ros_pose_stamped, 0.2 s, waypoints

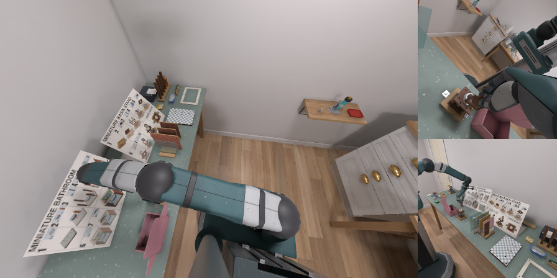R 65 528 191, -10 -3 -99, 14 -99 2, 0, tips 15 38 124, 24 53 126, 6 54 125. Base. Head 12 60. Camera 3 188 903, 49 11 -86, 22 -98 0
pose: {position: {x: 0.0651, y: 0.5285, z: 0.1913}, orientation: {x: 0.996, y: 0.068, z: -0.050, w: 0.012}}
gripper: {position: 0.0000}
thumb: {thumb_x: 0.0152, thumb_y: 0.0382, thumb_z: 0.1242}
index: {index_x: 0.0241, index_y: 0.0526, index_z: 0.1258}
middle: {middle_x: 0.0062, middle_y: 0.0536, middle_z: 0.1251}
base: {forward: 0.0000, left: 0.0000, turn_left: 0.000}
head: {pan: 0.218, tilt: 1.044}

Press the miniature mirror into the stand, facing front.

pose: {position: {x: 0.0657, y: 0.5292, z: 0.1912}, orientation: {x: 0.996, y: 0.071, z: -0.050, w: 0.010}}
gripper: {position: 0.0004}
thumb: {thumb_x: 0.0163, thumb_y: 0.0534, thumb_z: 0.1182}
index: {index_x: 0.0217, index_y: 0.0438, index_z: 0.1224}
middle: {middle_x: 0.0056, middle_y: 0.0462, middle_z: 0.1215}
base: {forward: -0.0247, left: 0.0006, turn_left: -0.052}
head: {pan: 0.235, tilt: 1.047}
